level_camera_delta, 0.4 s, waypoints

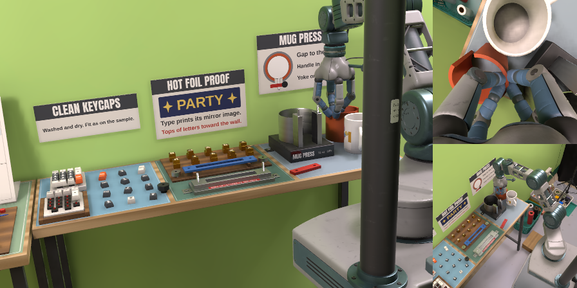R 311 404 1460, 0 100 -1, -100 0 -4, 5, tips 0 -9 156, 15 0 157, 0 15 157, -10 0 157. Camera 1351, -2 31 95, 100 7 0

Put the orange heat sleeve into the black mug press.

R474413497501511500495t500525482i461500471m500463472r536500471
